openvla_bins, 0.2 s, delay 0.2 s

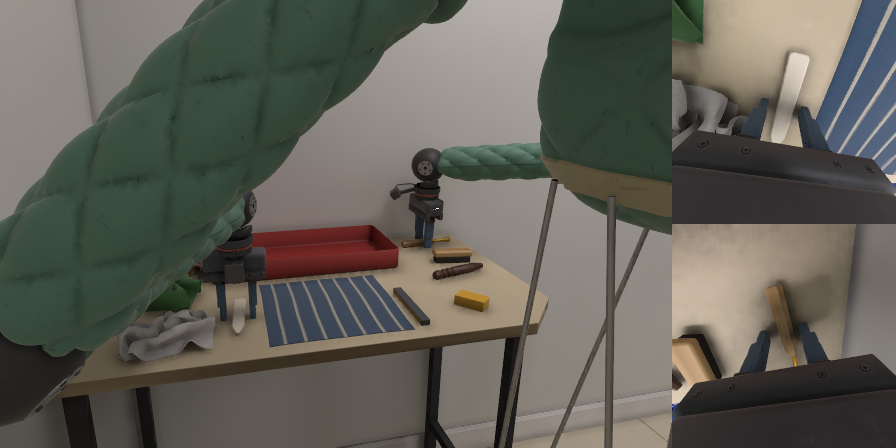R 238 44 1285, -1 95 33, -28 -31 91, 42. L -184 166 884, 0 96 28, 99 -5 16, 42. Base. Camera 417, 0 -96 -28

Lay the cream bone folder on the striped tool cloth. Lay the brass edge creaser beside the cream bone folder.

128 128 128 128 128 127 7 128 128 128 128 128 128 14 128 128 128
